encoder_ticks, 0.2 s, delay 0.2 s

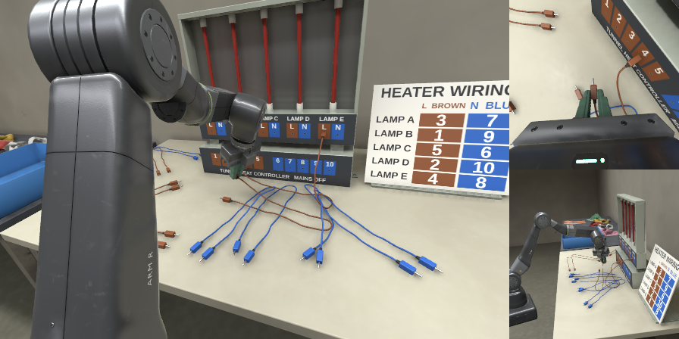R joints 6 41 61 22 62 -57, 705 -56 84, 31 30 -90, 68 -73 0, 12. Torso joints 322. Base. Camera 45 -176 430, 89 8 -45, 5 -99 -9
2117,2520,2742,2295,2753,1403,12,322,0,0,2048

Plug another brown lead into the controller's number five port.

2084,2469,2826,2133,2611,1862,0,322,0,0,2048
